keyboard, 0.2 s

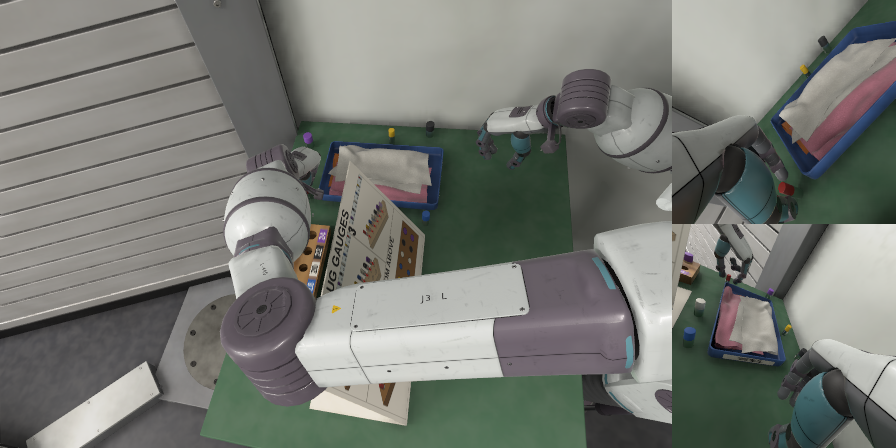R 268 857 689, 1 100 1, -74 0 67, 36, tips 21 29 154, 30 86 154, 6 86 154. L -205 904 682, -19 98 6, -34 0 -94, 13, tips 22 -35 153, 23 -81 155, 8 -54 93. Base. Camera 945, -12 84 53, 99 14 0

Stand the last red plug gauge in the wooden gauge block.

L> x10 thumb 0 -5 0 index 1 5 0
